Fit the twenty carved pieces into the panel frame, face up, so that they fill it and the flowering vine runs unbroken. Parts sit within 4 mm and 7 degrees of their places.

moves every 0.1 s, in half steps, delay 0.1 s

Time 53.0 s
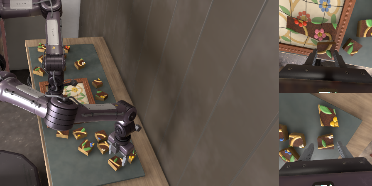C542 R527802467500600500574500433070e468700433 L450798523500600501544501410048e431697587

L498500503
R496496503
R496496503
hold
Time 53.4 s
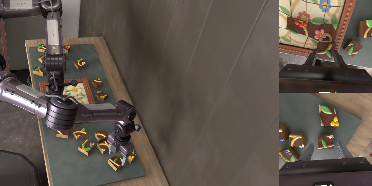C542 R527802467500600500574500433070e468700433 L450798523500600501544501410048e431697587

hold
L497500501
L499502502
R497502501500502500500 L499506502
R498508499 L497512501
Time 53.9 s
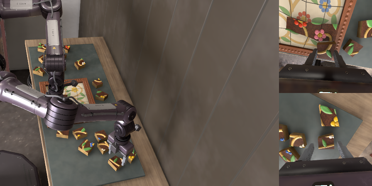C542 R527802467500600500574500433070e468700433 L450799523500600501544501410048e431698587

R498514499500502500500 L497516501
R497520501 L499518502
R496520503 L499520502
R496516503500500500473 L497522501498500499510
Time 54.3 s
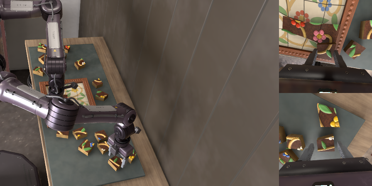C542 R527806467500600500573500432070e469702433 L450802523500600501544501410048e431700586

R497508501 L498516499
R497502501
hold
hold
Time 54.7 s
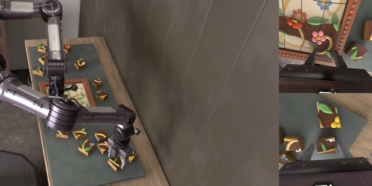C542 R527808467500600500573500432064e469703434 L450805523500600500544500410056e431702586

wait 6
L497498501
hold
hold
R497488501 L497490501
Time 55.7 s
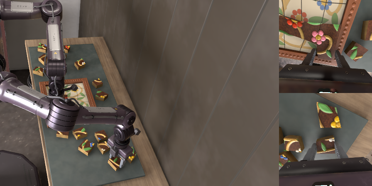C542 R527808467500600500573500432053e469703434 L450805523500600500544500410058e431702586

R496474500 L497480501
R495450502 L497470505500498500500
R493432505 L496464511500494500503
R483440518498502499500 L492474535500482500500
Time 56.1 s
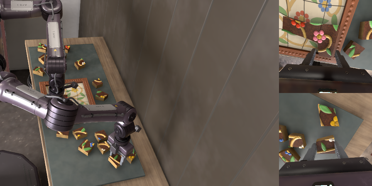C542 R527801467500600500573500432053e468701432 L450801524500600500545500411058e431700587

R467464534498504499500 L491488561500466500500
R445484561500506500500 L490496595500448500500
R426494583500510500500 L487500621500436500500e455500601
R412498595500512500500 L485500634500428500500e441498605
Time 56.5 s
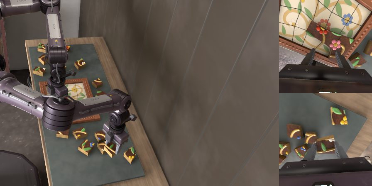C542 R518794477501600500570500429053e467698430 L449798540500600500570500429061e427699600

R408498602500512500500 L484498635500426500500e431502599
R407498601502512501500e520500541 L484500635500426500500e420504595
R407498601502512501500 L484500635500426500500
R408498602500512500500 L484498635500426500500
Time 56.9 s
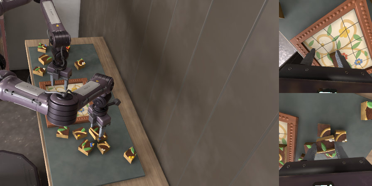C542 R499794499501600500563500423053e469698435 L446798569501600500597499477061e411699623

R407500601499512502500 L484500635500426500500
R407498604502512501500e523490591 L486500636500424500500e413502550
R407498601502512501500e518484599 L486500636502424501500
R408498600500512500500e513496604 L487498635502426501500
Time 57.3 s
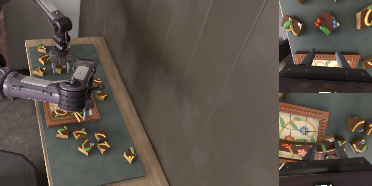C542 R479794522500600500556500417053e474698451 L443798599500600500594500534061e390700638

R408500600500512500500e505498615 L487498635500426500500
R408500600502512501500e494492618 L487498635500426500500
R409498601502512501500e484502619 L485498634500426500500
R410498599500512500500e476514617 L486500632502426501500
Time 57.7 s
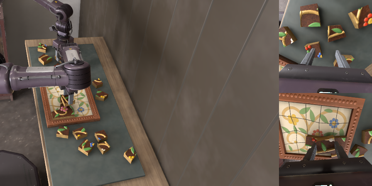C542 R459794544500600500549500413053e475696475 L440798630500600499561501580061e374701643

R410500596500512500500e460496620 L486500627502428501500
R419506588502512501500e453492609 L488506612502436501500
R430510576503510499500e456508588 L490512591503448499500
R452512549e472522555 L496514557503468499500
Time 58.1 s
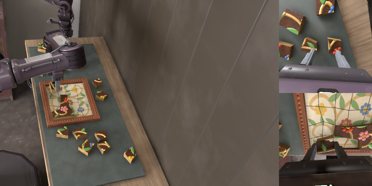C542 R440795565500600500541500409053e467696501 L437800657500600499513501599061e370703644

R475510525502502501500e482518531 L497510526503484499500
R492506507502502501500 L502502505500494500500
R497502498 L499500497500498500500
hold
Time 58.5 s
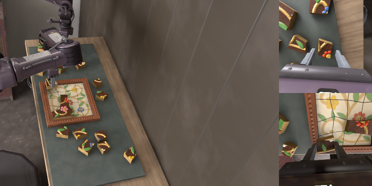C542 R435798571500600500539500408053e463699509 L437802663500600499501501600061e371704644

L497498498
hold
hold
hold
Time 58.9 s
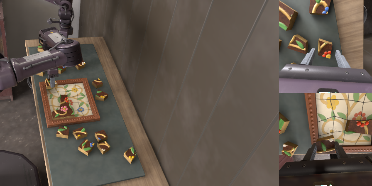C542 R435798571500600501539500408053e463699509 L437802663500600500501500600061e371704644

hold
R500498496 L500496496
R501498494 L499496493
R503500495
L500498496
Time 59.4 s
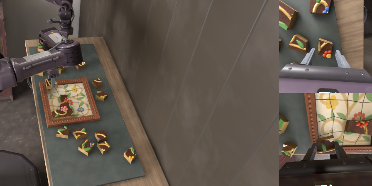C542 R435798571500600501539501408053e463699508 L437802662500600500501500600061e371704644

R499498497
hold
R497498496
R497500496
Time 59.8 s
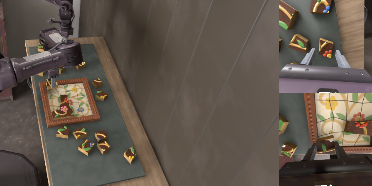C542 R436798571500600501539500408053e463699508 L437802662500600500501500600061e371704644

R499502497
R499506497 L499502497
R499512497 L499508497500502500500
R499516497 L499514497
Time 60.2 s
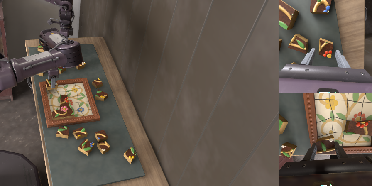C542 R436799570500600501539500408053e463699508 L437803662500600500501500600061e371704644

R499518497 L499518497
R497522498 L497518496
R496522500500500500510 L497516496500500500473
R497514498 L499508497
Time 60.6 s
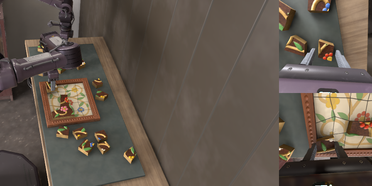C542 R435804571500600500539500408053e463702509 L437807662500600500502500600061e372706644

R497506498 L499502497
L499500497
hold
hold
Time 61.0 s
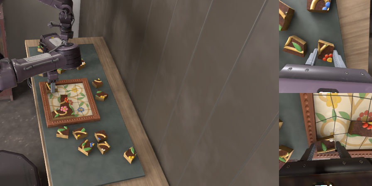C542 R435805571500600500539500408063e463703510 L438808662500600499502501600044e373706644

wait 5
L497500498
hold
hold
R497490498 L497490498
R497480498 L497476498
R500470496 L499450497
R507466488500496500500 L500432491501504498500
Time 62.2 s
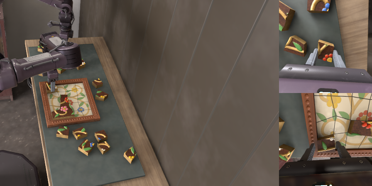C542 R435803571500600500539500408063e463702510 L437806662500600499502501600044e372706644

R525474472500484500500 L504442477500514500500
R544488454500470500500 L509464459502526501500
R568498432500454500500 L516484434502546501500
R586500415500442500500e532466422 L523494410500564500500
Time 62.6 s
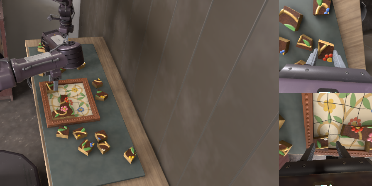C542 R440798566500600500550500413063e466698503 L438795658500600500512500599044e369702644

R594498406500436500500e528460413 L526496393500576500500e533488491
R596496402500434500500e520462410 L527496387500582500500e543486489
R596498402500434500500e514466414 L527498387500582500500e549490486
R595498404500434500500 L526498388500580500500e558492482
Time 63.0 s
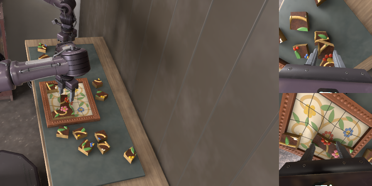C542 R460798546500600500583500445063e473689484 L444794636500600500563500578044e375699643

R597498405501432498500e507490414 L527500387500582500500e561492477
R597498405501432498500e506516407 L527498387500582500500e567492474
R598500403498432499500e502528410 L527498387499580502500e572490469
R596502402498432499500e499534419 L528498385499582502500e575490460
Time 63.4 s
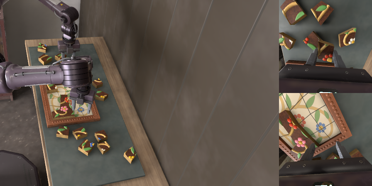C542 R482798526500600501600500492063e474687463 L450794612500600501597500526044e387697639

R587506409500438500500e496536434 L527498387500582500500e576490453
R577510419500444500500e495526456 L527498387498582499500e576490446
R557514443498458499500e498514483 L526498388498580499500
R533514466498474499500e501516494 L524498392500580500500
